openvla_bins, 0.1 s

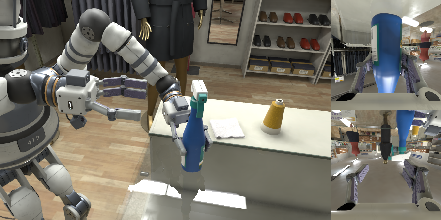R -56 -18 478, 99 12 4, 4 -56 83, 87. L 77 95 624, 32 76 -57, 94 -18 29, 59. Camera 507, 2 -83 -56

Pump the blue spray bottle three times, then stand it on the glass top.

128 128 128 128 128 128 186 128 128 128 128 128 128 197
